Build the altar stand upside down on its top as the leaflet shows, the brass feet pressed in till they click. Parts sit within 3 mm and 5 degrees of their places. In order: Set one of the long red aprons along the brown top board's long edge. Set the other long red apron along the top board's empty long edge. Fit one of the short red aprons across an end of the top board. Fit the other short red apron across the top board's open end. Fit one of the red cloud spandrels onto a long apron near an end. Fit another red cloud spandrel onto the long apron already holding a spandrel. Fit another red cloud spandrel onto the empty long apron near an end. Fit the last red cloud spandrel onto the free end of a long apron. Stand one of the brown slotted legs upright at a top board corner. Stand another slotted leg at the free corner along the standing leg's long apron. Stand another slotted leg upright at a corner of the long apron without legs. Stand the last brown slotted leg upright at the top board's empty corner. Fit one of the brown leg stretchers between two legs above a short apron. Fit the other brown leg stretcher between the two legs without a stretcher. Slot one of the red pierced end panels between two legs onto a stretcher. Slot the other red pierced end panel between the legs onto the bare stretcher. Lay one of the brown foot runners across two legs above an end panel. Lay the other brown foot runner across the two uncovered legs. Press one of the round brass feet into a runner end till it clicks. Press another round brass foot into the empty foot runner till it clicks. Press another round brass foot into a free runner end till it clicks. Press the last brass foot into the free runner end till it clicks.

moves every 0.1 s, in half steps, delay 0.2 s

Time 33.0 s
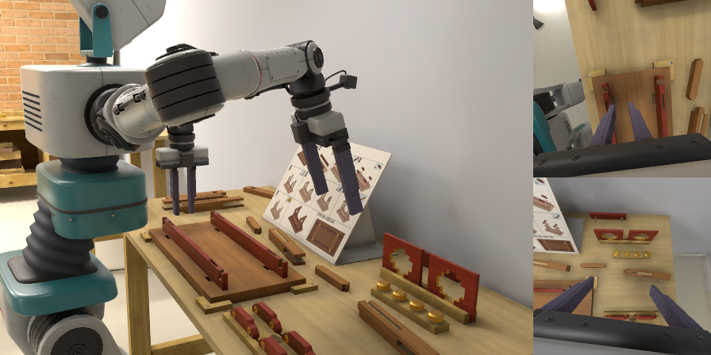C513 R535569489529595511534501406128e476512418 L444606593500600500588500547030e400527657

L456500596
L454502595
L454502595500498500500
L452502595e392500491
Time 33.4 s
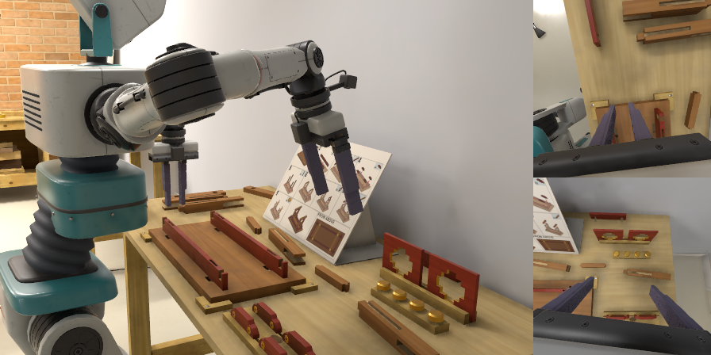C513 R535569489529595511534500406128e476513418 L434606615500600500588500548030e373528662

L448502593
L448502590
L445504591
L442502588
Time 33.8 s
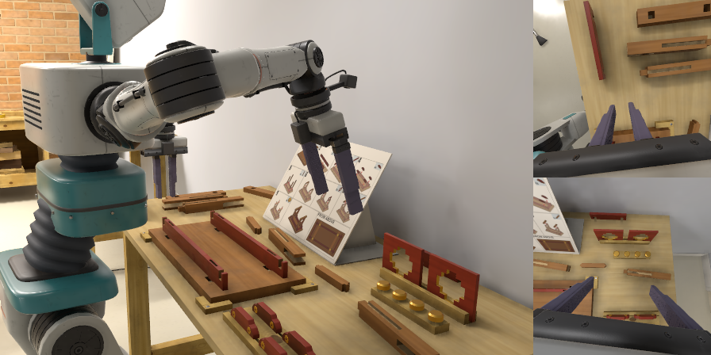C513 R535570489529595511534500406128e476512418 L423607636501600499587500549030e349529659

L438502583502498501500
L431504576
L426504566e436512463
L433502534e446514463
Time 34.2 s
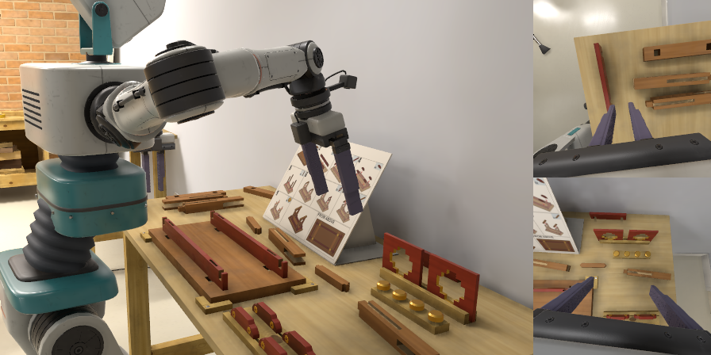C513 R535570489529595511534500406128e476512418 L410607655501600499587500549030e333531651

L449500504e458510466
L473500496e479506481
L491502499
hold
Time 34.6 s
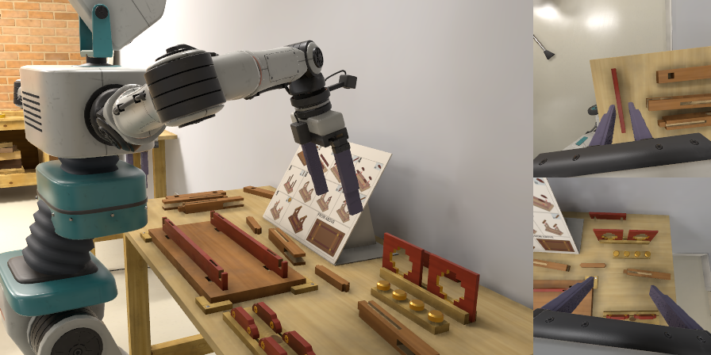C513 R535569489529595511534500406128e476513418 L397608660501600500587500549030e323533645

hold
L501514498
L501530498
L499540497
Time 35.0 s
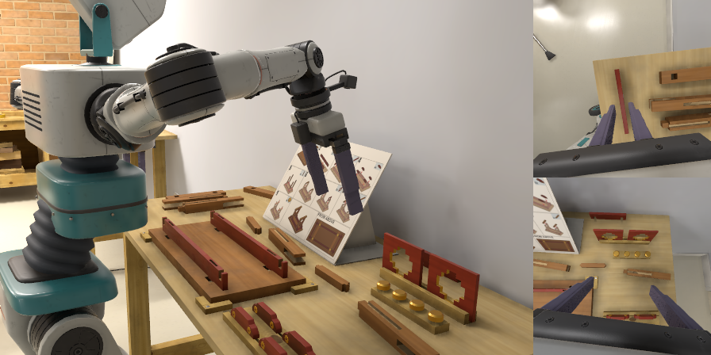C513 R535570489529595511534500406128e476513418 L396608661500600500587500549030e323533645

L498544499502498501500
L500544500
L500540500500500500500
L500524500
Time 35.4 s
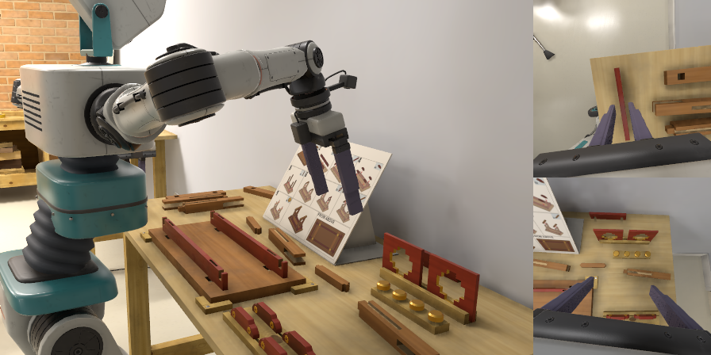C513 R535570489529595511534500406128e476513418 L396617660499600500587500550030e325533646

L500508500
hold
L500500500500500500470
hold
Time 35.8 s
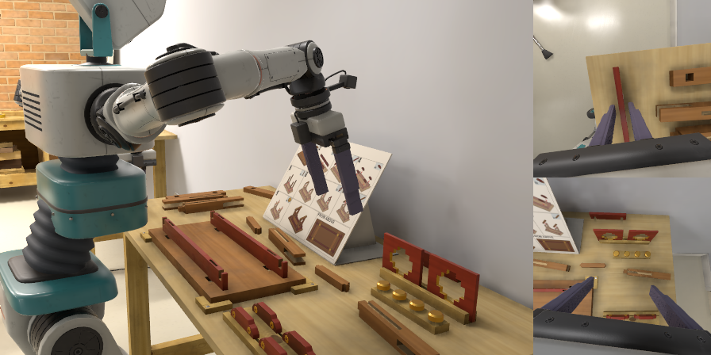C513 R535570489529595511534500406128e476513418 L396622660500600500587500550030e326533647

hold
hold
hold
hold
hold
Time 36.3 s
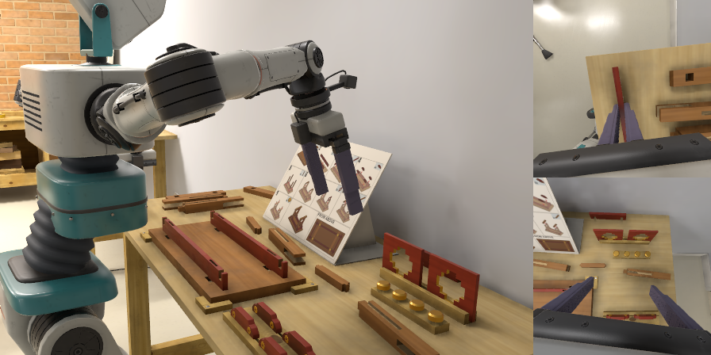C513 R535570489529595511534500406128e476513418 L396622660499600500587500550011e326533647

hold
L500476500
L502452497500502500500
L512446486500516500500
L521452476500530500500
L531462465500534500500
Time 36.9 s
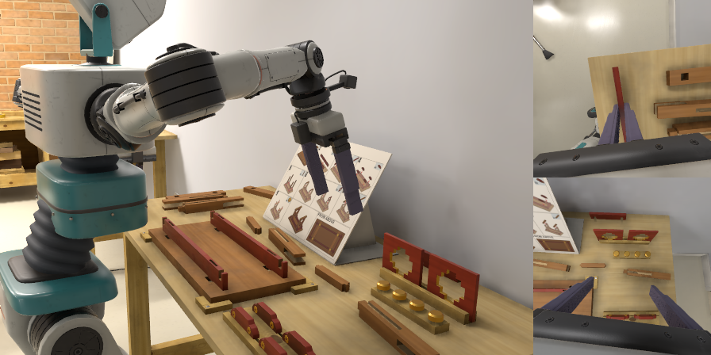C513 R535569489529595511534500406128e476513418 L397615660500600500588500548011e325533646

L538470458500536500500
L541478455499536502500
L543482452499536502500
L543484452500536500500
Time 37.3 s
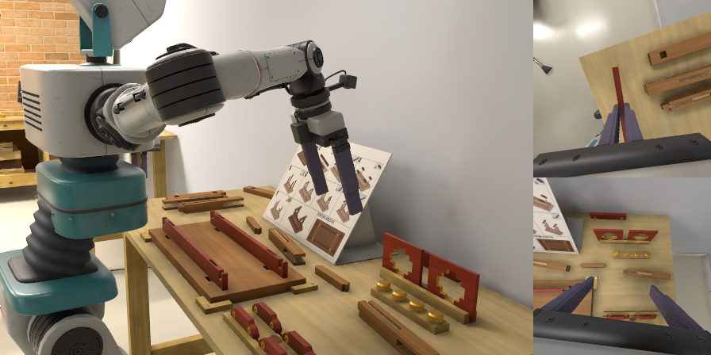C513 R535570489529595511534500406128e476513418 L404607652500600501597500523011e331532650

L543484452498536499500
L543486452498536499500
Re498500499 L543488452498536499500e559484524
L543490452500536500500
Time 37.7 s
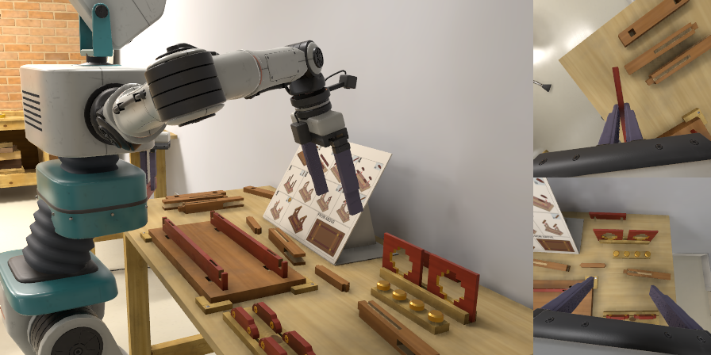C513 R535570489529595511534500406128e476513418 L413604641500600500600501495011e342530656

L544490453500536500500
L543492452498536499500
L543492452498536499500
L544494450498536499500
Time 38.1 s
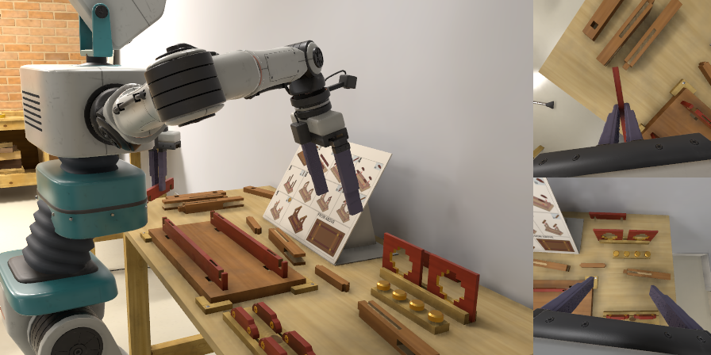C513 R535570489529595511534500406128e476513418 L423601630499600501595501468011e357527660

L544496450500536500500
L543496452500536500500
L544496453498536499500e573486497
L544498453498536499500
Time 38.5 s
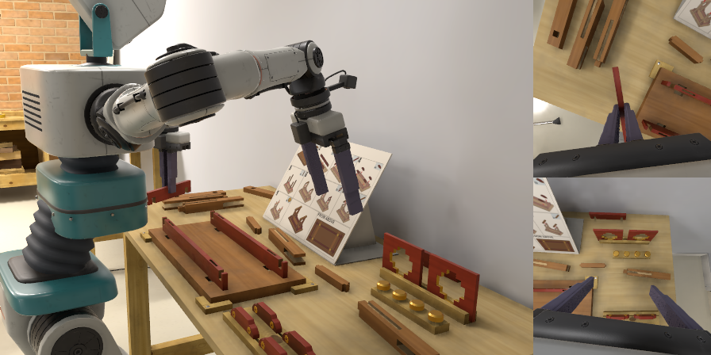C513 R535570489529595511534500406128e476513418 L433600619499600501582501443011e374525662

L543500452500536500500
L544504450500536500500
L542508453498536499500
L531512465498528499500
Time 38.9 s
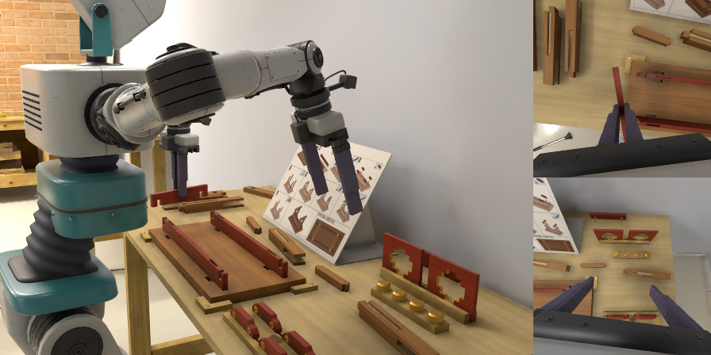C513 R535570489529595511534500406128e476513418 L442600609499600501563501422011e391523659

L519514479499520497500
L510508490
L502502497500502500500
hold
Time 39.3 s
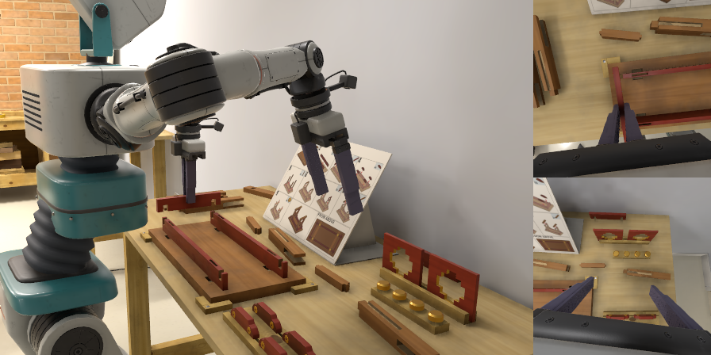C513 R535570489529595511534500406128e476513418 L448603602500600500546500411011e399525657

hold
L499514502
L499526502
L499526502
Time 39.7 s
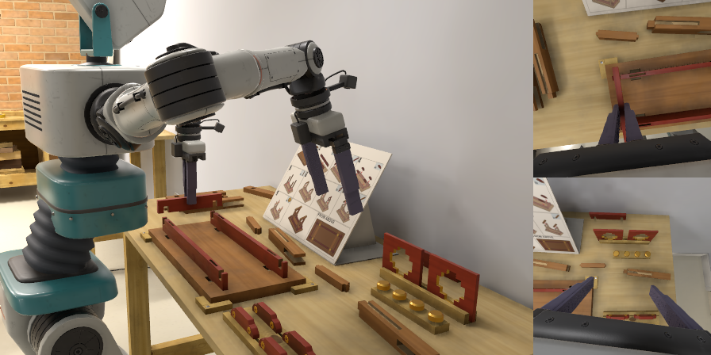C513 R535570489529595511534500406128e476513418 L449603602500600500546500411011e399526657

L500520500
L500518500
L500518500
L500514500
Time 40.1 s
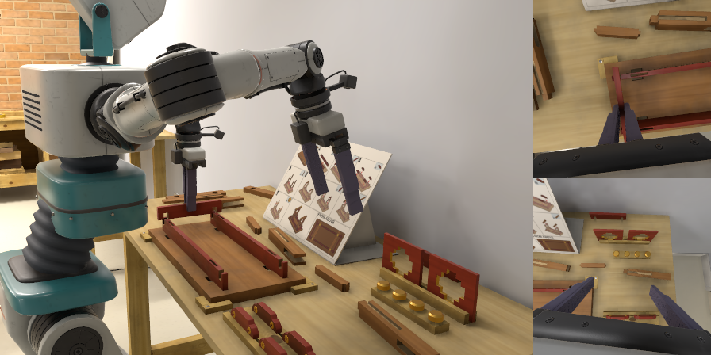C513 R535570489529595511534500406128e476513418 L448608602500600500546500411011e399528657

L500510500
L500506500
L500504500
L502502501
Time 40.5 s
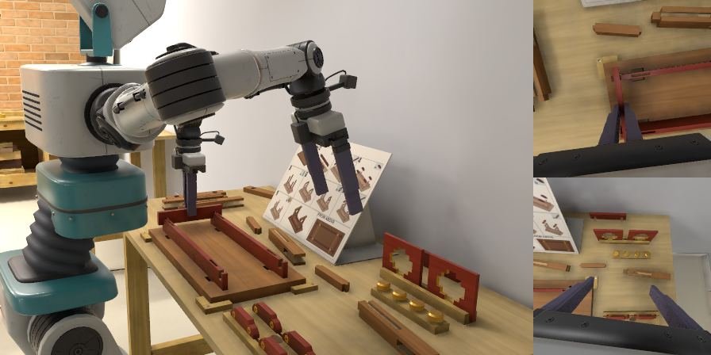C513 R535570489529595511534500406128e476513418 L448611602500600500546500411011e400530657

hold
hold
L498502503
L496502499
Le504492498
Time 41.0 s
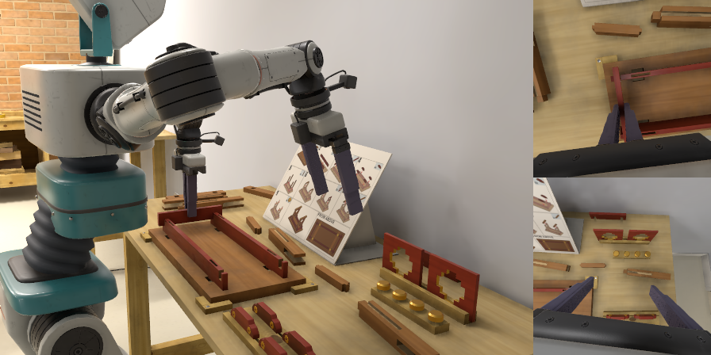C513 R535570489529595511534500406128e476513418 L449612602500600500546500411011e399530657

Re500500500 L499502497
L502502497
L503502499
L501502503
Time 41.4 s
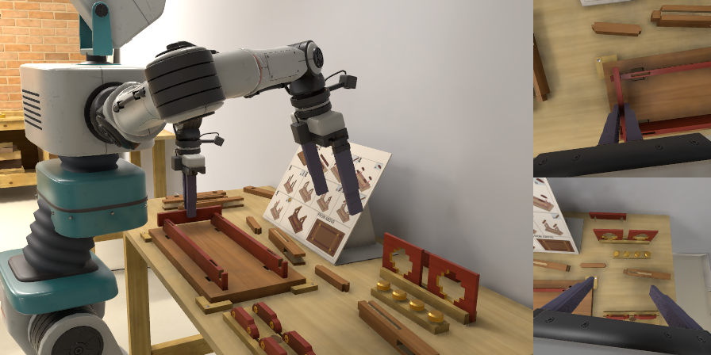C513 R535570489529595511534500406128e476513418 L448612602500600501546501411011e400529657

hold
hold
L499508502
L499514502
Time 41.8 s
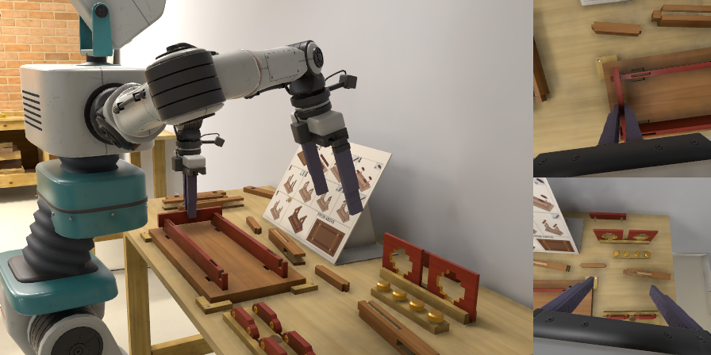C513 R535570489529595511534500406128e476513418 L449612602500600500546500411011e400529657

L500514500500500500500
L500512500
L500508500
L500506500
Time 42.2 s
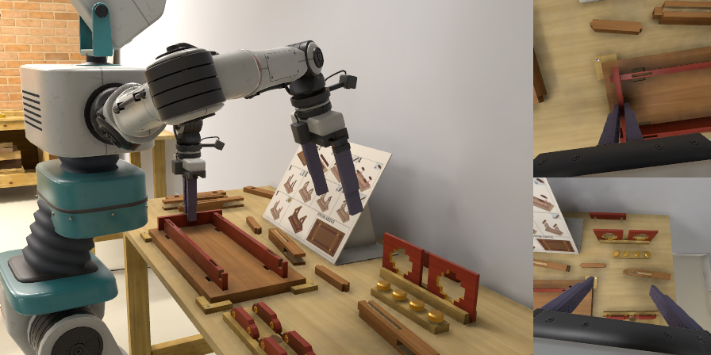C513 R535570489529595511534500406128e476513418 L448615602500600500546500411011e400531657

hold
hold
L500502500500500500514
hold
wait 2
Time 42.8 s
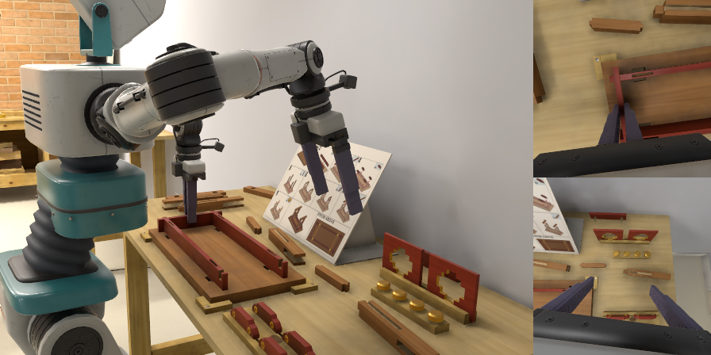C513 R535570489529595511534500406128e476513418 L448616602500600500546500411011e400531657

hold
hold
L500484500
L500468500
L500458500
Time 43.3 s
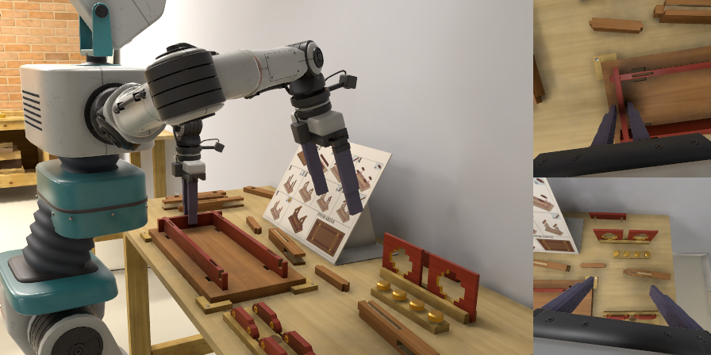C513 R535570489529595511534500406128e476513418 L448616602500600500546500411025e400531657

L500454500
L500458500
L500466500
L500480500
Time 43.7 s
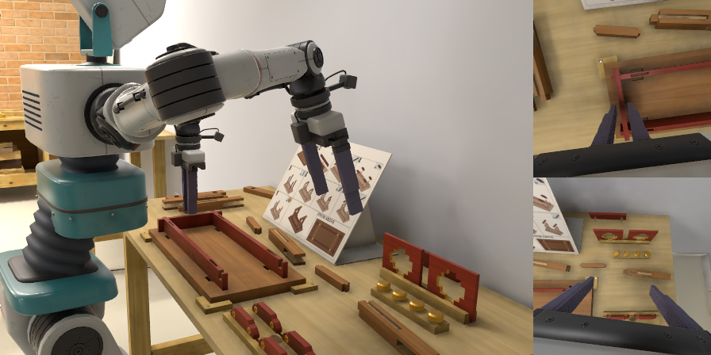C513 R535570489529595511534500406128e476513418 L448606602500600500546500411025e399526657

L500494500
hold
hold
B499500504
B498500515
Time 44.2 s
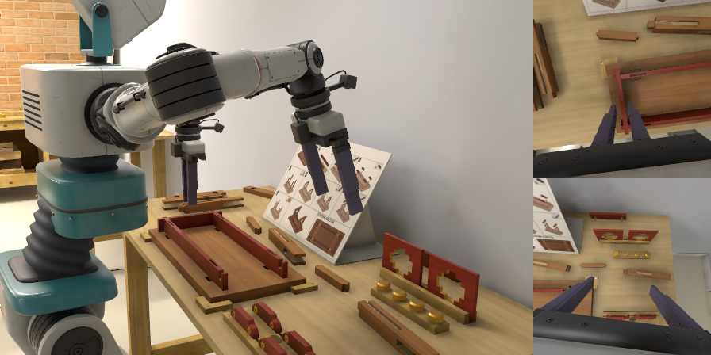C513 R535570489529595511534500406128e476513418 L448603602500600500546500411025e399525657

B495500530
L499500502 B493500545
R499498502 B491500556
R500500503 L497500500 B490499564
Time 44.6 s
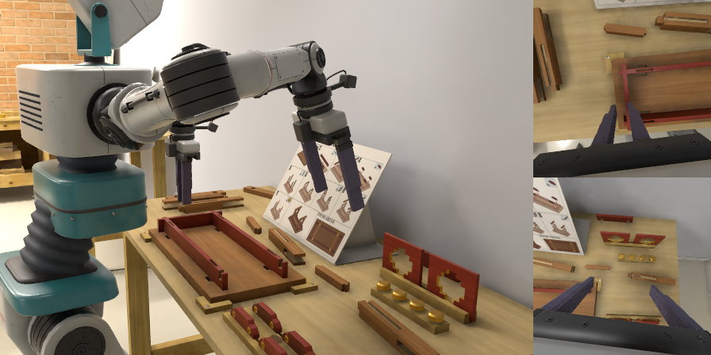C513 R536570500528595513542500409128e483513424 L440603605500600500554500416025e386525656

B489499568
B489499568
B490499563
B491500554
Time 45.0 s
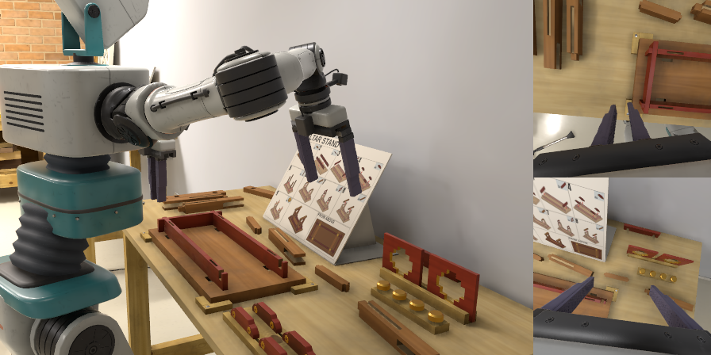C513 R535570526525595518559500419128e499513442 L420603609500600500570500428025e356525648

B493500543
B496500529
B498500513
R501500497 L503500501
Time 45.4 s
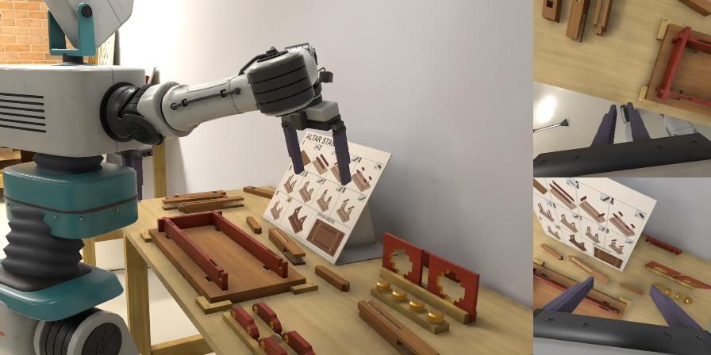C513 R531569543522595521570500428128e508513455 L406603610500600500579500438025e338525640

hold
hold
hold
R509492499502508503460
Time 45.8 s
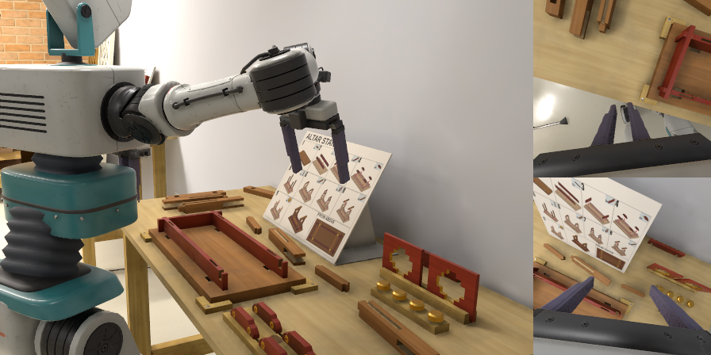C513 R531569543522595522570500428128e507513454 L406603610500600500579500439025e337525639

R520486498505518504460
R536494497509524507460
R549504496510530508500
R555514495511534510500
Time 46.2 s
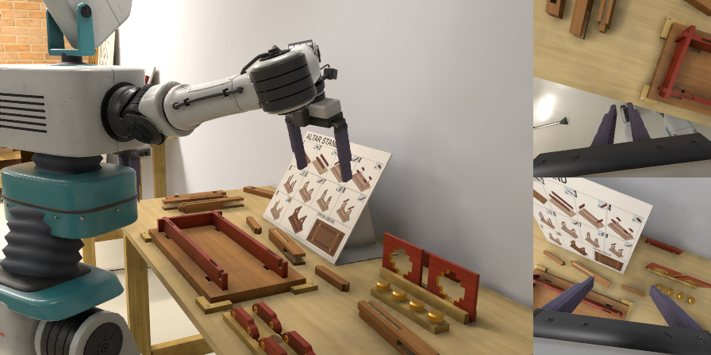C513 R536568543521595523561505421128e507513454 L406603610500600500579500439025e337525639

R555520495511534510460
R552522494511534510460
R551524495510534508460
R552526497510534508460
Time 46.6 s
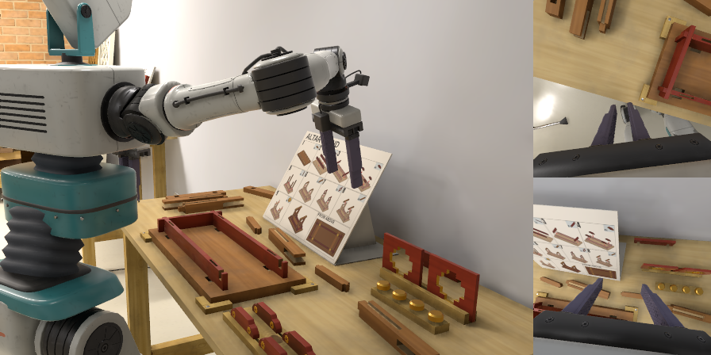C513 R548572542519595525538517409088e508514455 L406603610500600500579500439025e337525639

R551528495511534510460
R551528495511532510478
R551528495509532511500
R551528495509534511500
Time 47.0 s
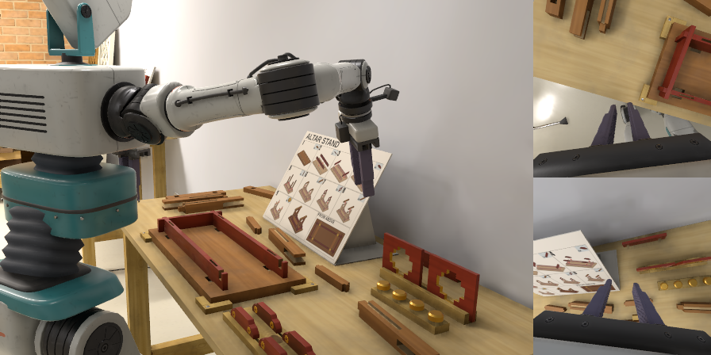C513 R559578541518594528512526404048e510517457 L406603610500600500579500439025e337525639

R549530496509534511500
R549530496509534511500
R549530496509534511500
R549530496509534511500
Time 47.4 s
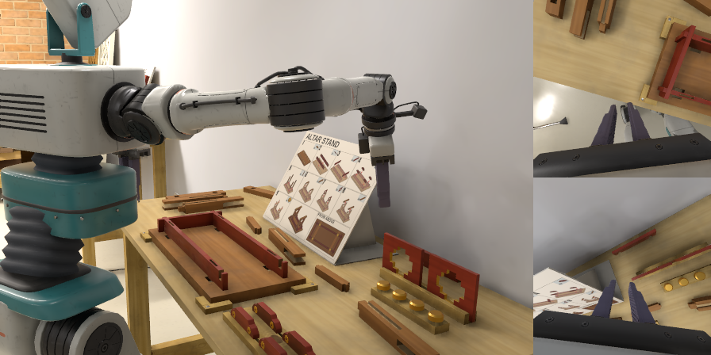C513 R570584540517594530484532407030e513523460 L406603610500600500579500439025e337525639

R549530496509532511500
R546532496509532511500
R546534496507534512500
R549532496507534512500
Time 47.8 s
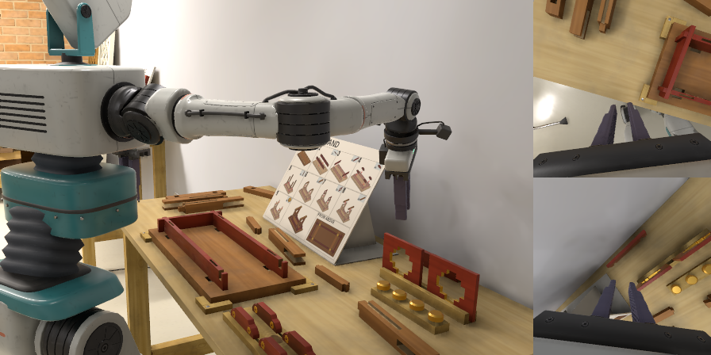C513 R581591539515594532458535416030e517531465 L406603610500600500579500439025e337525639

R549532496507534512500
R546534496507534512500
R545536497507532512500
R545538497507532512500
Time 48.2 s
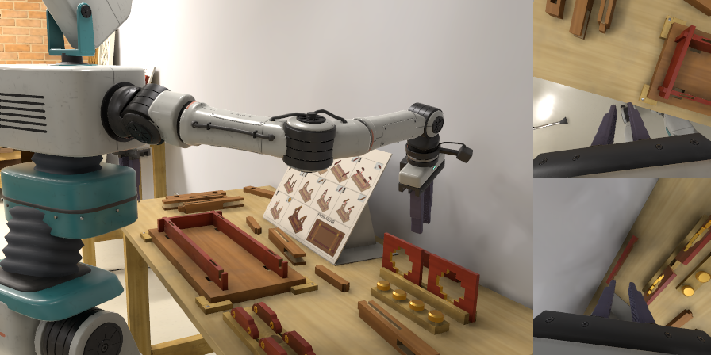C513 R591599538514593534434534433030e520541474 L406603610500600500579500439025e337525639

R540538497507532512500
R530534499505526509500
R518526499503518505500
R509514499502510503500
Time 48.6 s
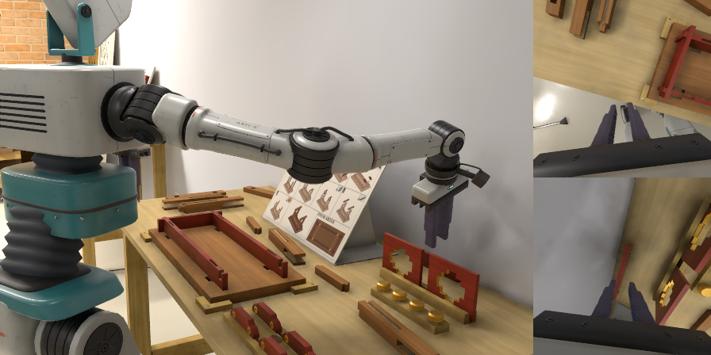C513 R599607538512593536418530451030e522547484 L406603610500600500579500439025e337525639

hold
hold
R500498500499500498500
hold
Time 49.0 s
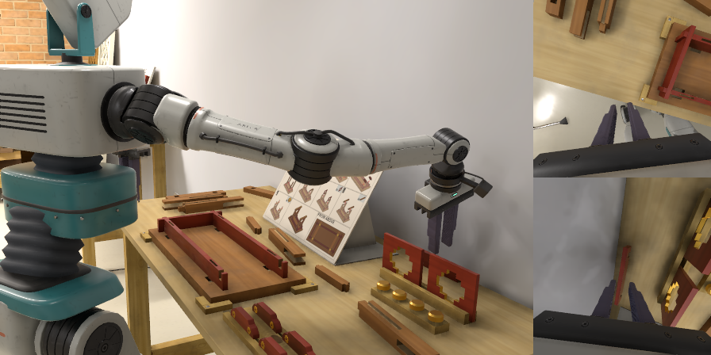C513 R600609538512592536415529455030e522548486 L406603610500600500579500439025e337525639

hold
hold
hold
R504514502
R507530508
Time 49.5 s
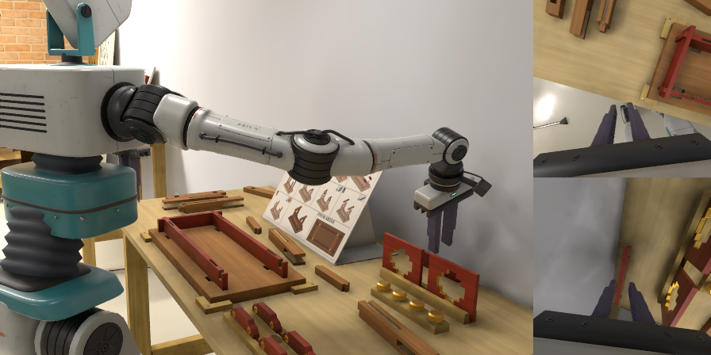C513 R600609538513592536416529455030e522548486 L406603610500600500579500439025e337525639

R508538514
R506540515500502500500
R505540516
R506538515
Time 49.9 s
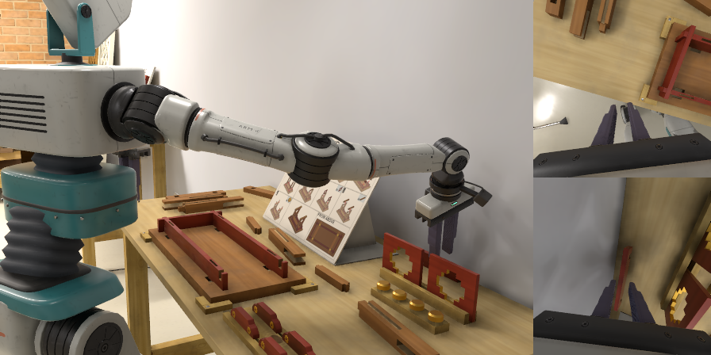C513 R602616540513592536415529456030e522550492 L406603610500600500579500439025e337525639

R505522509
hold
R500500500
R500500500500500500470
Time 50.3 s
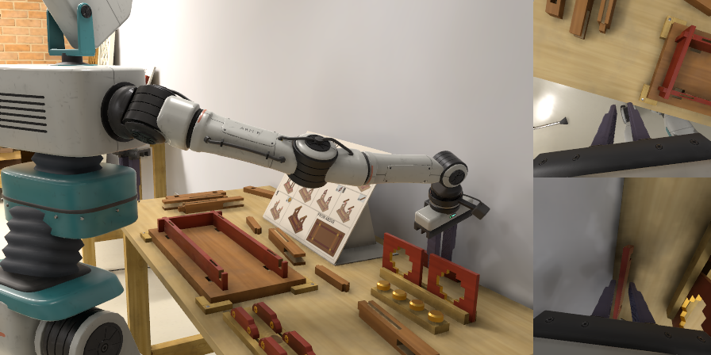C513 R603622542513592536415529456030e522551497 L406603610500600500579500439025e337525639

hold
hold
hold
hold
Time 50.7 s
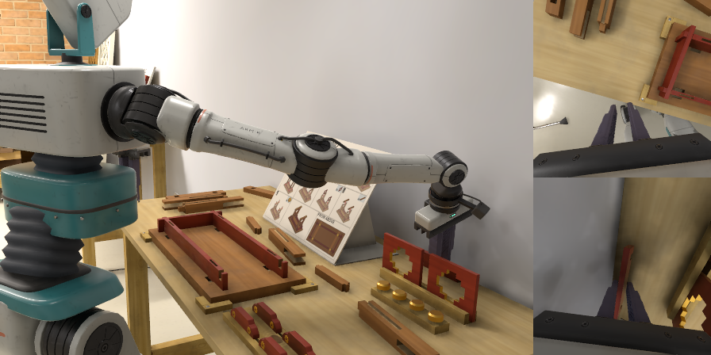C513 R603622542513592536415529456011e522551497 L406603610500600500579500439025e337525639

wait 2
R500476500
R496450498499498498500
R473434490495486499500
R444430484490474499500
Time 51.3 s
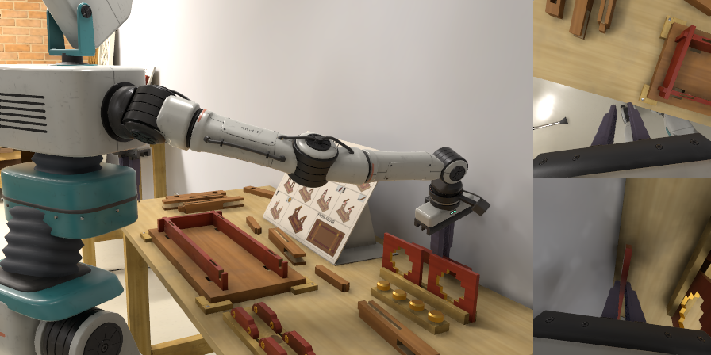C513 R602616542513593536416529455011e522550494 L406603610500600500579500439025e337525639

R428428480487468498500
R421428477487466498500
R416430476487466501500
R413434475488466503500
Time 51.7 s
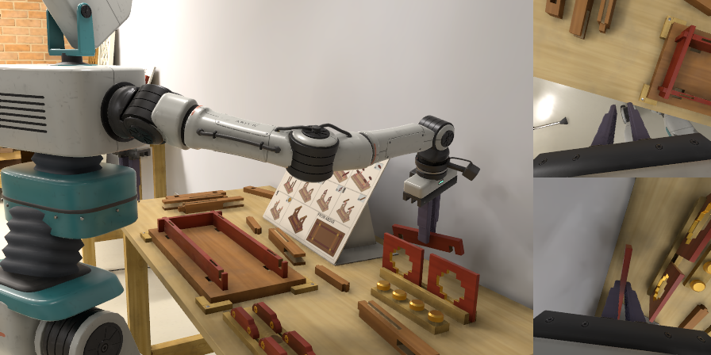C513 R588601538509595529428527435011e520542476 L406603610500600500579500439025e337525639

R413436475488464503500
R411440476489464504500
R407446476489464504500
R405450473490464503500
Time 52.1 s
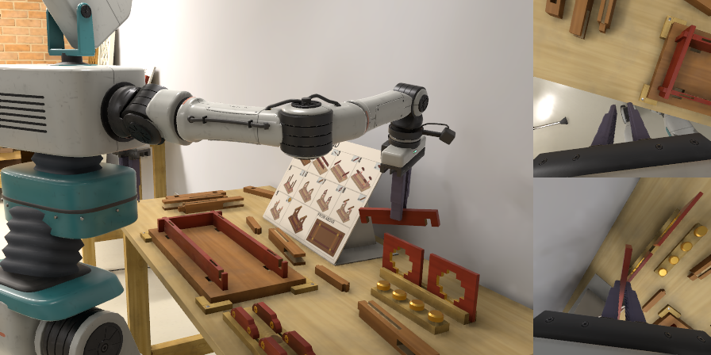C513 R569587533502598521448519417011e516530465 L406603610500600500579500439025e337525639

R402456472491464505500
R398462473490464506500
R396472474490464506500
R395482472492464507500
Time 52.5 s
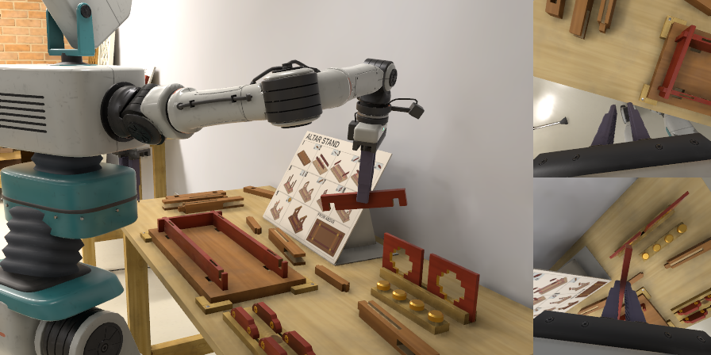C513 R548577527496599513472511405011e509516456 L406603610500600500579500439025e337525639

R393494473493464509500
R393504473492466510500
R397518475492466510500
R400532476494464510500
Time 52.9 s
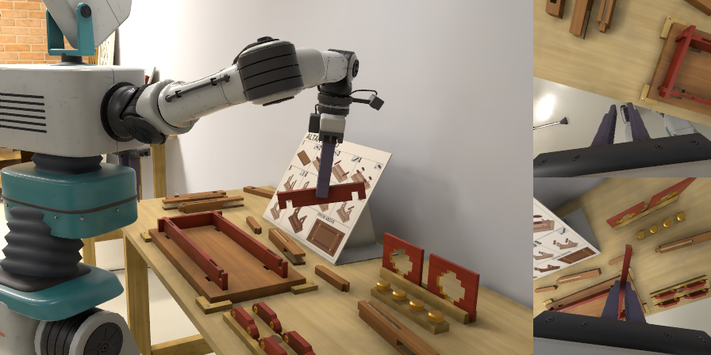C513 R524575520489599504498504400011e501508449 L406603610500600500579500439025e337525639

R405546477494464510500
R415560479494464510500
R429574482496464512500
R443582487496466512500
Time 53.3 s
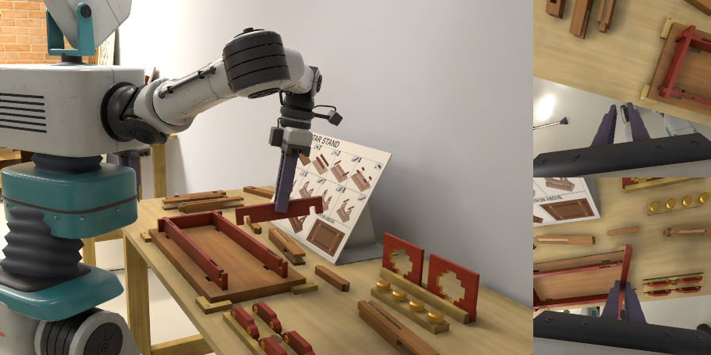C513 R504586515483598495525500403011e498506447 L406603610500600500579500439025e337525639

R464574491497472511500
R483558494500480507500
R493532497499490503500
hold
